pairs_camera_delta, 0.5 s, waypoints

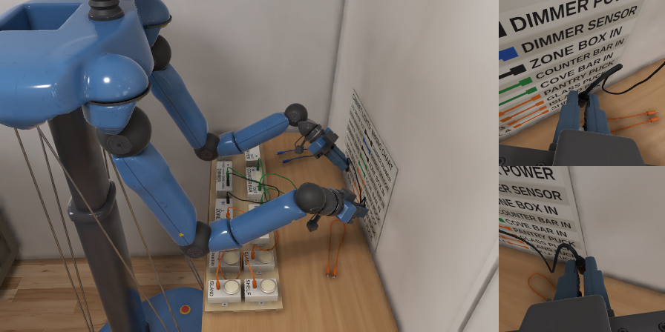R 313 126 1172, 73 21 65, 49 51 -71, 10. L 306 -5 1347, 70 71 3, -55 57 -61, 10. Base. Camera 1059, 1 -80 -60

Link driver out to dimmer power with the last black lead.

R: position x=-2 y=-4 z=+2 rotation rx=-0.6 ry=-0.3 rz=-0.3 grip=-10 | L: position x=-2 y=-3 z=+2 rotation rx=+0.3 ry=+0.1 rz=+0.0 grip=-10 | base forward=-36 left=+71 turn_left=+2.3
